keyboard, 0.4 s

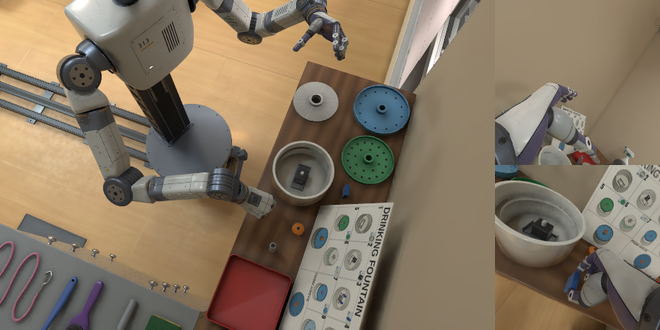R 7 1138 285, 5 99 13, 92 0 -39, 18, tips 15 23 124, 16 69 126, 7 44 71, -10 40 63, -21 39 56. L 154 823 622, -45 -5 -89, -82 42 39, 96, tips 15 12 123, 21 -106 124, 4 -106 125, -13 -107 122, -28 -104 102. Base. Camera 1177, -3 94 34, 100 4 0

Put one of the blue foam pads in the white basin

R> r38 x15 thumb 0 1 -1 index 0 -1 -1 middle 0 0 -3 ring 0 0 -3 little 0 0 -2
